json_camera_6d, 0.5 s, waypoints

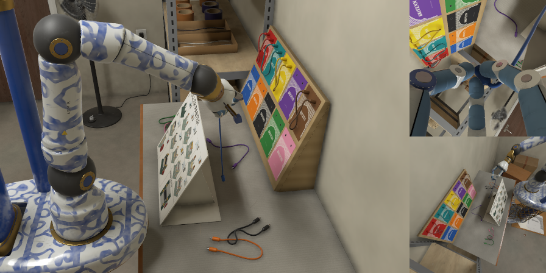R 66 -97 1203, 29 14 95, -95 19 26, 9, tips 0 -13 146, 11 5 147, -11 5 148. Base. Camera 963, -1 -82 -57
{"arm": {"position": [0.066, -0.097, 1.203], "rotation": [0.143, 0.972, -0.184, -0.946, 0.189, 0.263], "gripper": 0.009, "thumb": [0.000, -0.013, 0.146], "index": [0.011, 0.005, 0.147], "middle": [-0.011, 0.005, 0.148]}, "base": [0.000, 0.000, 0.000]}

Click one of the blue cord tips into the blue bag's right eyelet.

{"arm": {"position": [0.066, -0.097, 1.204], "rotation": [0.148, 0.971, -0.190, -0.944, 0.196, 0.265], "gripper": 0.000, "thumb": [0.000, -0.013, 0.147], "index": [0.001, 0.004, 0.143], "middle": [-0.002, 0.004, 0.144]}, "base": [-0.001, 0.073, 0.002]}
